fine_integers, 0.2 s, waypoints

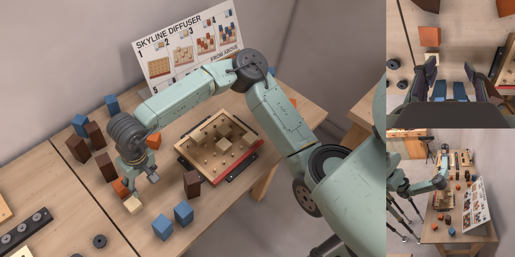R 565 330 950, 0 -1 -100, 9 -100 1, 62. Base. Camera 168 457 1749, 46 -36 -81, -62 -79 0
56538,33037,95009,31313,1396,-42,6243,0,0,0

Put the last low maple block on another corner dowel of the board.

55703,37076,94076,31394,1408,-7,6244,-1,5,0
